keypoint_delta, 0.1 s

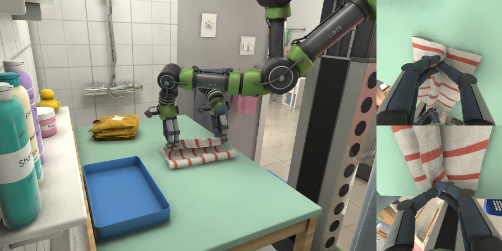R 140 385 939, 15 93 -33, -25 36 90, 0, tips 0 -10 143, 12 1 145, -12 3 145. L -50 384 866, 15 93 -32, -40 36 84, 0, tips 0 5 145, 12 -6 146, -12 -6 146. Base. Camera 1238, 1 34 94, 100 -3 0

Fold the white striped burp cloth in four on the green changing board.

R506493485501501504500500504t500527483i500479487m500478487 L506493487499501502499501501t500470480i500524487m500523487 B500500500
